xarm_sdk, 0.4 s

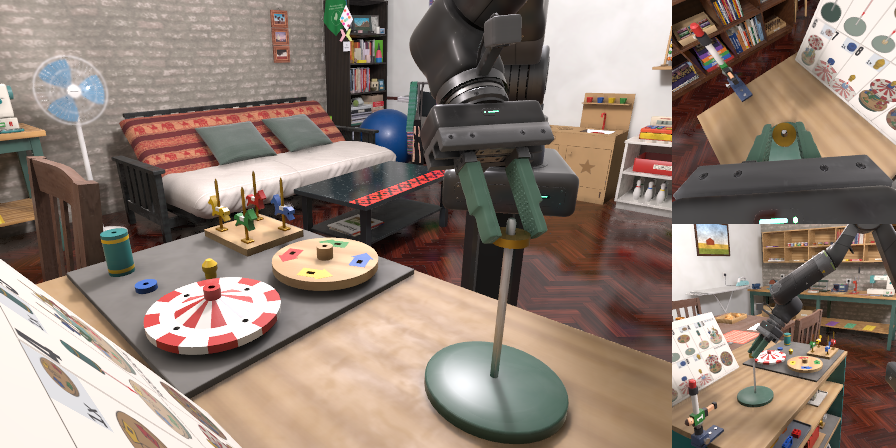R 693 -35 183, 60 31 -74, 46 -89 0, 33. Base. Camera 1096 -72 325, -89 -29 -34, -30 95 -3
arm.set_servo_cartesian([693.2, -34.6, 183.2, -179.9, -42.1, 27.2])
arm.set_gripper_position(256)
base.move(0.0, 0.0, 0.0)

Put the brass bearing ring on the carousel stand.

arm.set_servo_cartesian([693.2, -34.5, 131.8, -179.9, -42.1, 27.2])
arm.set_gripper_position(210)
base.move(0.1, 0.1, 0.0)
